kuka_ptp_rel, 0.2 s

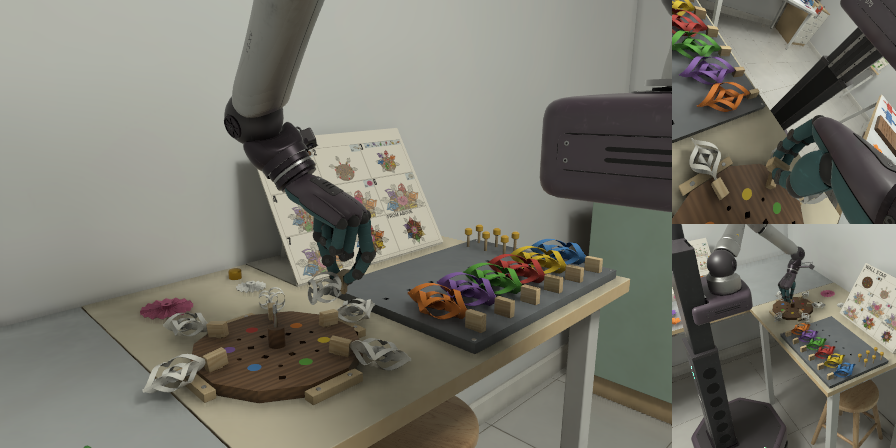R joints -50 71 -41 84 -146 -78 -29, 432 131 104, 0 0 -100, -89 -46 0, 7, tips 15 36 124, 24 58 125, 7 58 125, -10 43 56, -22 42 50. Torso joints 836. Base. Camera -92 581 339, 74 -62 -24, -65 -76 -3

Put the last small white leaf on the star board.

PTP_REL {A1 -8.70, A2 2.58, A3 -2.69, A4 -2.95, A5 -0.11, A6 -0.72, A7 -4.75}
GRIP(0.0)
